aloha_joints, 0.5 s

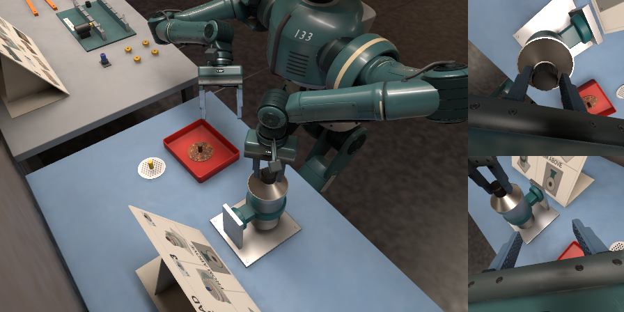R joints 73 26 -66 132 -123 74 40, 366 64 250, 38 66 -64, 87 -50 0, 80. L joints -29 128 32 126 -64 69 95, 355 259 208, 0 1 -100, 70 -71 -1, 45. Torso joints 372. Base. Camera 723 687 928, -35 -55 -76, -85 53 0
[-0.507, 2.241, 0.555, 2.191, -1.114, 1.212, 1.664, 0.41, 1.271, 0.455, -1.148, 2.301, -2.153, 1.290, 0.704, 0.73, 0.372, 0.000, 0.000, 0.000]

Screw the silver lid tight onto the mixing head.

[-0.509, 2.245, 0.556, 2.189, -1.112, 1.210, 1.669, 0.02, 1.270, 0.457, -1.148, 2.301, -2.152, 1.288, 0.703, 0.73, 0.372, 0.000, 0.000, 0.000]
